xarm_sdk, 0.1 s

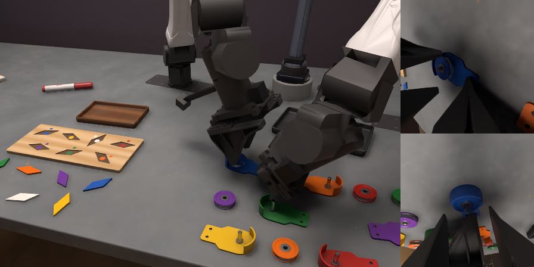R 348 -16 33, 2 44 -90, -100 6 1, 56. L 347 31 13, -4 -69 -72, 4 72 -69, 0. Camera 844 162 400, -75 -39 -53, -44 90 -3
right.set_servo_cartesian([347.8, -15.6, 32.9, 179.6, 26.0, -93.4])
right.set_gripper_position(635)
left.set_servo_cartesian([347.0, 31.2, 12.7, -136.2, 0.0, 176.6])
left.set_gripper_position(0)

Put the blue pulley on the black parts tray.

right.set_servo_cartesian([347.4, -15.9, 23.8, 179.5, 25.9, -93.5])
left.set_servo_cartesian([347.0, 31.2, 12.8, -136.2, 0.1, 176.6])
